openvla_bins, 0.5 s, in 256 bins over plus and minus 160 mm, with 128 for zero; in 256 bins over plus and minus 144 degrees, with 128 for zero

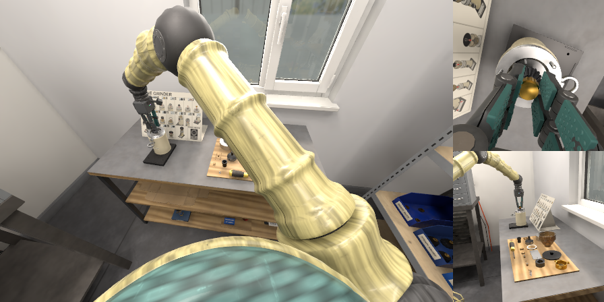R -394 -140 808, 0 71 70, -12 70 -71, 21. Camera 665, 0 -71 -70

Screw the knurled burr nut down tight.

128 128 128 128 128 128 71
